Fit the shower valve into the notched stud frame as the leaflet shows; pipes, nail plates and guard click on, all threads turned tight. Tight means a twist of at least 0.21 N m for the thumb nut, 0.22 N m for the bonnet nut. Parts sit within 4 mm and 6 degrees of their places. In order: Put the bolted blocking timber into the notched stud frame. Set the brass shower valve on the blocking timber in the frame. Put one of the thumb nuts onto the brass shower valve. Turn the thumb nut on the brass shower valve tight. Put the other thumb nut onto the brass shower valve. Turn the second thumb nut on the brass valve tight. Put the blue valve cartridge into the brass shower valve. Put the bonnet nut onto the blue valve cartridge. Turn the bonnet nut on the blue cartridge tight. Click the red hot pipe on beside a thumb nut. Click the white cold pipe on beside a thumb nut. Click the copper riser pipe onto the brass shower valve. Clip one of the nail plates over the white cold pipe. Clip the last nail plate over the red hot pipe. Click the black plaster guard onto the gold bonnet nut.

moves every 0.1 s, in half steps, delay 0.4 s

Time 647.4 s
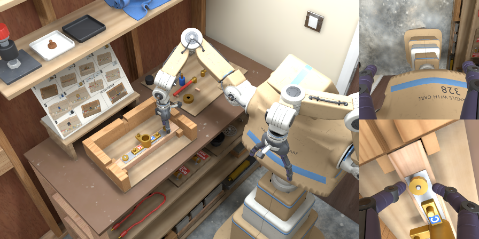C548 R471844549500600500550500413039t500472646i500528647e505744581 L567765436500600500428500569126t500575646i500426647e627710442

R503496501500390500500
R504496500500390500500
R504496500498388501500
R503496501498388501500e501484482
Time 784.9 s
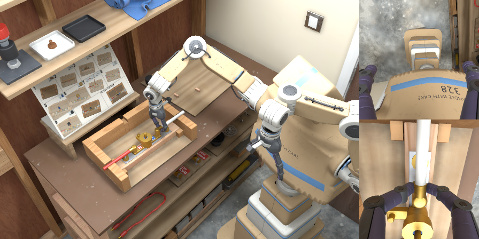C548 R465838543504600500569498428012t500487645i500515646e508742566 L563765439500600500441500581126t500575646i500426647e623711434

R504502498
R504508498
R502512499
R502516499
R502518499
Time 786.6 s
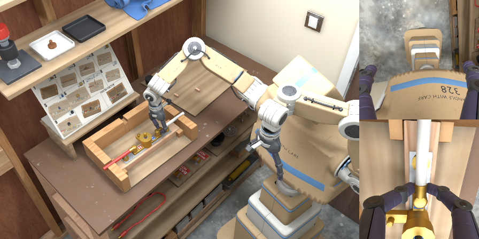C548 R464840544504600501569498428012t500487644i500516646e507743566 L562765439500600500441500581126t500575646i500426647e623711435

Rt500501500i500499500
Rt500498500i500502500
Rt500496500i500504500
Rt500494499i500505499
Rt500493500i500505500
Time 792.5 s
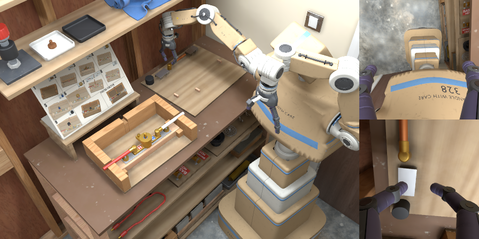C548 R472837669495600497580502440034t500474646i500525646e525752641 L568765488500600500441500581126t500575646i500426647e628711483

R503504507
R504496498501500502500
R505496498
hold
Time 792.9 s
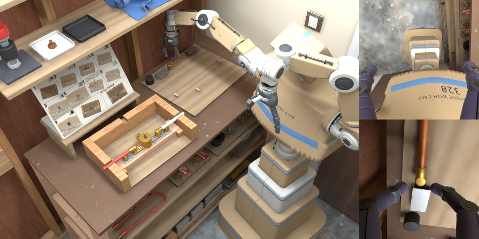C548 R472842680490599494581505441034t500474646i500525646e524760644 L568765488500600500441500581126t500575646i500426647e628711483

hold
hold
hold
hold
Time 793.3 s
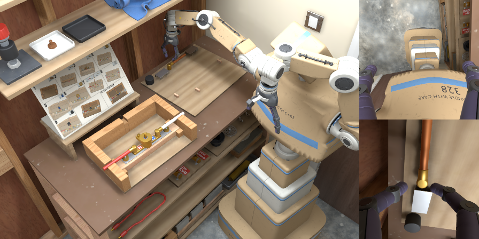C548 R472842680489599494581505441034t500474646i500525646e525760644 L568765488500600500441500581126t500575646i500426647e628711483

R505496496
hold
R505496498
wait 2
R506518499492500493500
R511538499487500486500
R515546504492500486500
R512538501496500495500
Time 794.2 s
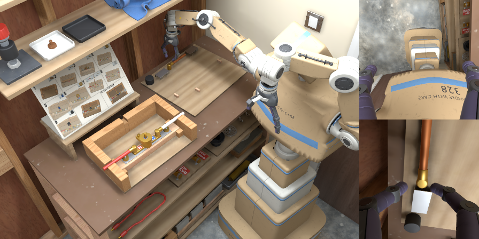C548 R472842680489599494581506441034t500474646i500525646e525760644 L568765488500600500441500581126t500575646i500426647e628711483

R508526498
R505514498500500500500
hold
hold
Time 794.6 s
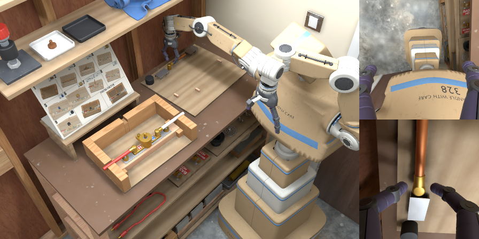C548 R473850680497599488581495441034t500474646i500525646e520771642 L568765488500600500441500581126t500575646i500426647e628711483

hold
hold
hold
hold
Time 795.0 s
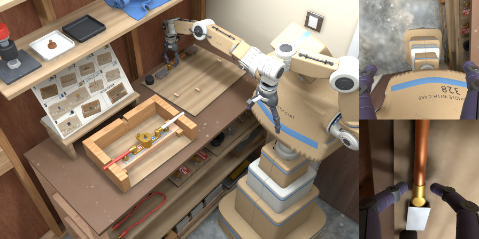C548 R473853680498599488581495441034t500474646i500525646e520772643 L568765488500600500441500581126t500575646i500426647e628711483

R507496497
hold
hold
Rt500505500i500495500
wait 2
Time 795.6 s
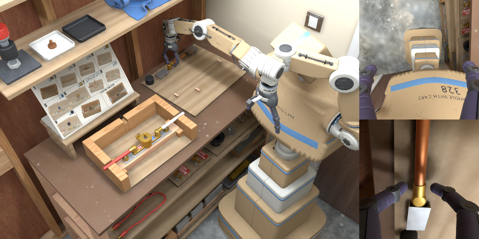C548 R473854680497599488581495441034t500474646i500525646e520772643 L568765488500600500441500581126t500575646i500426647e628711483

Rt500505500i500495500
Ri500495500
Rt500504500i500495500
Rt500505500i500495500
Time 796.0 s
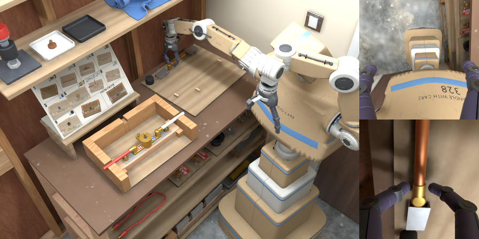C548 R473854680497599488581495441025t500479646i500521646e520772643 L568765488500600500441500581126t500575646i500426647e628711483

Rt500501500i500499500
Rt500512495i500482492
Rt500523488i500465480
Rt500531481i500456469
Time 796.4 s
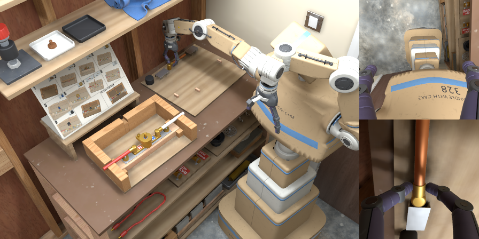C548 R473854680498599488581495441017t500483646i500517647e520772643 L568765488500600500441500581126t500575646i500426647e628711483

Ri500457470
Rt500530482i500457470
hold
Rt500529483
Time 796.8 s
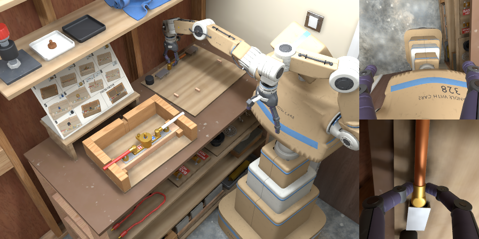C548 R473854680498599488581495441013t500485645i500515646e520772643 L568765488500600500441500581126t500575646i500426647e628711483

R507488497
R507464490501498502500
R509438481503492501500
R514422458506484499500
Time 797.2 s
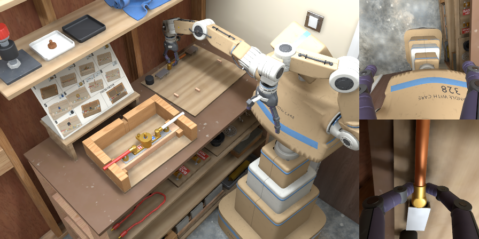C548 R473854680498599488581495441012t500486644i500515646e520772643 L568765488500600500441500581126t500575646i500426647e628711483

R523420439512474497500e527388483
R530430427514466496500
R533442423512464497500
R531454420508462498500
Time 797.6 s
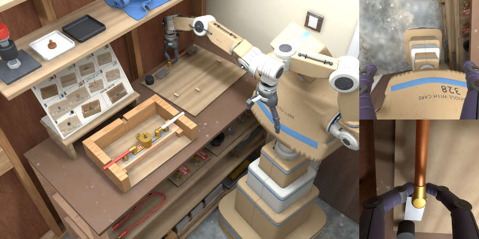C548 R474844676497599490584497446012t500486645i500515646e522761642 L568765488500600500441500581126t500575646i500426647e628711483

R529466419504462500500
R529470419502460499500
R529474419500462500500
R528476417500462500500
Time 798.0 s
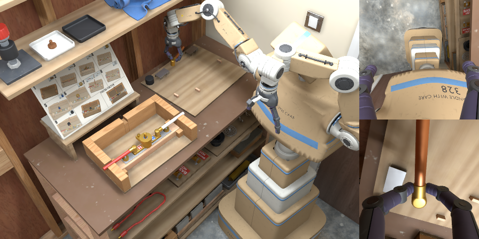C548 R480832661500600499595500469012t500486644i500515646e531740638 L568765488500600500441500581126t500575646i500426647e628711484

R527480419499462498500e519476489
R529480419499460498500e518488501
R529480419497460499500e518498510
R528480421497462499500e512504512
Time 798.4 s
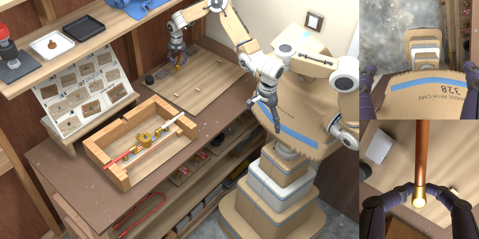C548 R486827644499600501600501496012t500486644i500515646e538730634 L568765488500600500441500581126t500575646i500426647e628711484

R527480419499462498500e506510513
R527480419499462498500e497514512
R528480421499462498500e492514510
R525482434500468500500e489504501
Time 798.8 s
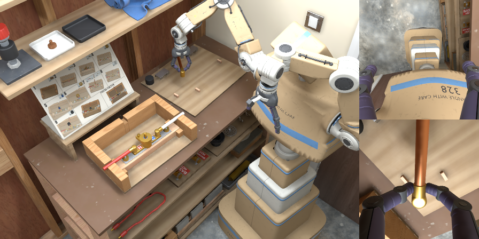C548 R491824627499600500597500525012t500486644i500515646e543728635 L568765488500600500441500581126t500575646i500426647e628711484

R520484447500474500500
R514490467497484499500
hold
hold
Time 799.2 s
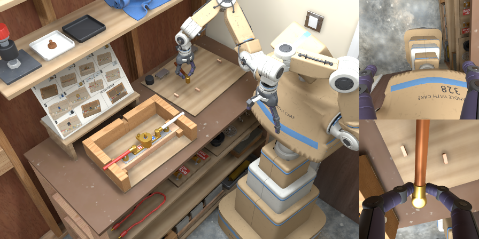C548 R496820611500600501587500550012t500486644i500515646e542730637 L568765488500600500441500581126t500575646i500426647e628711484

R502496499
hold
hold
B506500502
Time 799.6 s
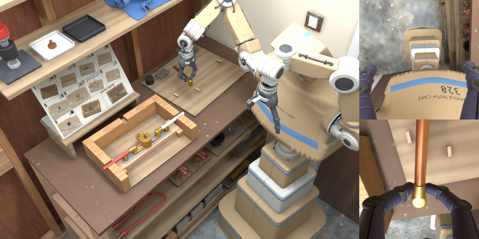C548 R498820607500600500583500556012t500486644i500515646e542729636 L568765488500600500441500581126t500575646i500426647e628711484

B515500507
B526501512
B534502515
B540502517
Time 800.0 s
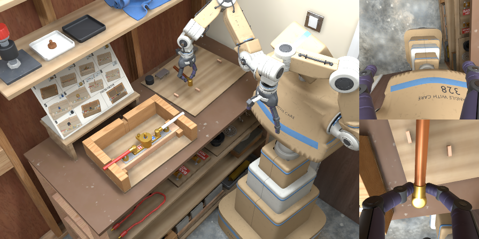C548 R497819607500600499583500556012t500486644i500515646e541729636 L568765488500600500441500581126t500575646i500426647e627711483

B541502518
B539502517
R506496504501500502500 B534502515
B526501512
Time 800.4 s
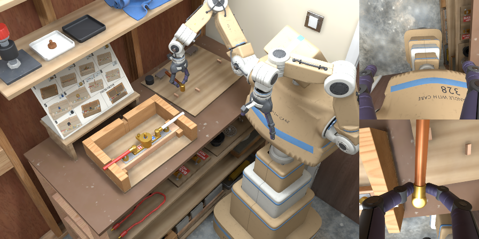C548 R484819593500600499581500559012t500486644i500515646e526729624 L559765477500600500438500578126t500575646i500426647e619711475

B515500507
B508500503
B510500504
B519499508
